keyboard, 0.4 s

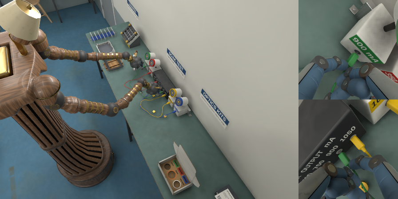R 66 1637 1297, 54 81 24, -74 59 -32, 0, tips 0 19 148, 13 3 175, 0 -24 109, -9 2 172. L -101 1638 1651, 53 80 26, 72 -59 35, 0, tips 0 -18 151, 12 -3 174, 0 24 109, -10 -3 175. Base. Camera 1688, -1 80 59, 100 2 0

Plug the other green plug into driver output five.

R> d3 w1 q1 thumb 0 0 -1 L> d3 w1 thumb 0 0 -3
